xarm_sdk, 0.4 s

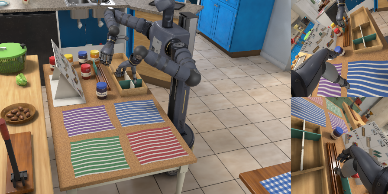R 435 -72 125, 3 -2 -100, 68 73 0, 25, tips 15 27 124, 21 66 125, 4 67 126, -13 67 122, -28 69 109. L 450 320 213, 0 0 -100, -35 94 0, 96, tips 15 12 123, 21 -106 124, 4 -106 125, -13 -107 122, -28 -104 102. Base. Camera 1034 1752 1035, -37 -77 -52, -91 41 5
right.set_servo_cartesian([435.3, -72.4, 125.5, 179.7, 2.1, 136.8])
right.set_gripper_position(217)
right.move_thumb(14.8, 27.0, 124.2)
right.move_index(20.7, 66.2, 125.3)
right.move_middle(3.7, 66.9, 125.6)
right.move_ring(-12.7, 66.9, 121.5)
right.move_little(-27.9, 68.9, 109.5)
left.set_servo_cartesian([449.9, 319.9, 212.7, 180.0, 0.0, -159.7])
left.set_gripper_position(850)
left.move_thumb(15.1, 12.0, 123.1)
left.move_index(21.1, -105.7, 124.2)
left.move_middle(4.0, -106.2, 125.3)
left.move_ring(-12.5, -106.9, 121.6)
left.move_little(-28.2, -104.4, 102.2)
base.move(0.0, 0.0, 0.0)

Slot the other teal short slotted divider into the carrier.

right.set_servo_cartesian([456.3, -123.1, 127.2, 179.1, 1.8, 121.3])
right.set_gripper_position(219)
right.move_thumb(14.8, 27.1, 124.2)
right.move_index(20.7, 66.1, 125.3)
right.move_ring(-13.0, 66.6, 121.6)
right.move_little(-27.7, 68.3, 109.3)
left.set_servo_cartesian([450.0, 320.2, 212.5, 179.9, 0.0, -159.7])
left.move_thumb(15.0, 12.0, 123.1)
